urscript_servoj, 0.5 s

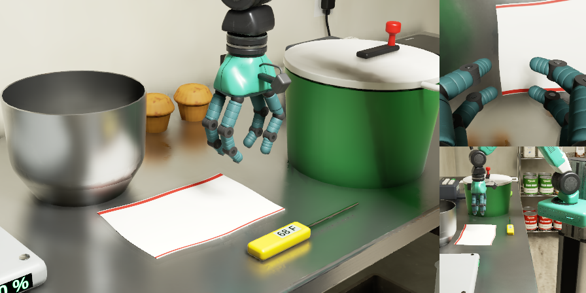R joints 30 28 108 0 44 -71, 447 -228 983, 0 0 -100, 75 66 0, 40, tips 18 -30 146, 18 26 146, -18 26 146, -18 -26 146. Torso joints 809. Camera 447 782 1398, 3 -92 -38, -100 -4 2
servoj([0.5303, 0.4835, 1.8919, -0.0033, 0.7651, -1.2450])
rq_move(174)
set_thumb([0.018, -0.030, 0.146])
set_index([0.018, 0.026, 0.146])
set_middle([-0.018, 0.026, 0.146])
set_ring([-0.018, -0.026, 0.146])
set_torso([0.809])

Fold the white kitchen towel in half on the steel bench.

servoj([0.5445, 0.5781, 1.9315, -0.0035, 0.6310, -1.2498])
rq_move(162)
set_thumb([0.018, -0.031, 0.146])
set_index([0.018, 0.031, 0.147])
set_middle([-0.018, 0.031, 0.147])
set_ring([-0.018, -0.031, 0.147])
